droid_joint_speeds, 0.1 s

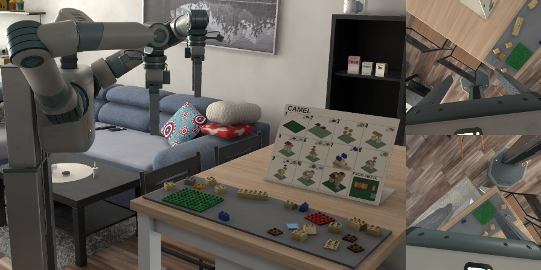R joints 10 122 7 118 -54 90 -153, 377 -465 1180, 0 0 -100, 0 100 0, 128. L joints 120 10 -87 89 -61 98 -99, 521 -33 1204, 0 0 -100, 0 -100 0, 128. Torso joints 672. Base. Camera 412 -1955 1546, 7 96 -26, 100 -7 1

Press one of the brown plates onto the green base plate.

[-0.04, 0.04, 0.04, 0.01, 0.02, -0.02, 0.03, 0.00, -0.01, 0.04, 0.00, 0.03, 0.00, 0.00, -0.01, 0.00, 0.000, -0.008, -0.231, 0.35]
